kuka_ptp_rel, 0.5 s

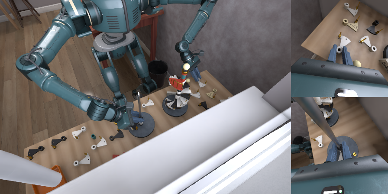R joints 83 49 -96 80 -53 50 -62, 564 -174 80, 18 69 -70, 97 -26 0, 18. L joints 94 52 -127 120 -157 67 111, 497 261 19, 70 18 -70, 25 -97 0, 18. Torso joints 300. Base. Camera 833 -307 677, -49 29 -82, 53 85 -1

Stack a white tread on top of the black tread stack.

R: PTP_REL {A1 -2.45, A2 -0.70, A3 0.24, A4 -1.35, A5 0.11, A6 -1.17, A7 -2.00}
R: GRIP(0.2)
L: PTP_REL {A1 0.00, A2 -0.03, A3 0.01, A4 -0.05, A5 0.05, A6 -0.02, A7 -0.02}
L: GRIP(0.0)
